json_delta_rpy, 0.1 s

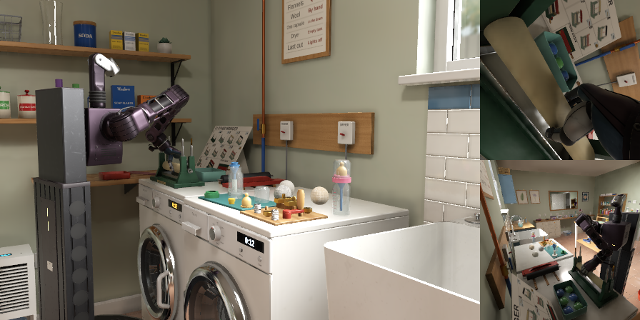R 457 12 917, -8 -35 -93, 97 -22 0, 31, tips 13 14 104, 18 57 105, 4 60 105, -10 62 102, -23 58 92. Base. Camera -828 -1660 1157, 71 70 -9, 70 -71 0

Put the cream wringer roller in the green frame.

{"arm": {"grip": 0.43, "thumb": {"thumb_x": 0.1, "thumb_y": -2.7, "thumb_z": 0.1}, "index": {"index_x": 0.3, "index_y": 2.4, "index_z": 0.2}, "middle": {"middle_x": 0.2, "middle_y": 2.2, "middle_z": 0.1}, "ring": {"ring_x": 0.2, "ring_y": 3.1, "ring_z": 0.1}, "little": {"little_x": -0.1, "little_y": 2.9, "little_z": 0.0}}}
